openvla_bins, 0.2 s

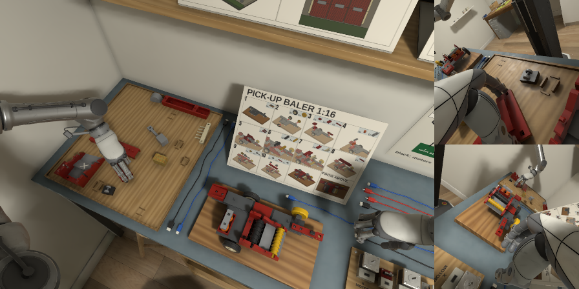R 400 247 667, 2 54 84, -91 -34 24, 40, tips 14 23 134, 25 79 135, 6 79 135, -11 79 131. L -352 82 946, 3 55 84, -65 -63 43, 93, tips 10 2 134, 26 -108 136, 7 -108 135, -11 -43 68. Base. Camera 852, -2 -54 -84

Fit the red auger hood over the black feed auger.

128 128 128 128 128 128 98 128 128 128 128 128 128 128 128 128 128 128 128 128 127 127 128 128 128 192 128 129 128 128 129 127 128 128 128 128 128 126 128 128 128
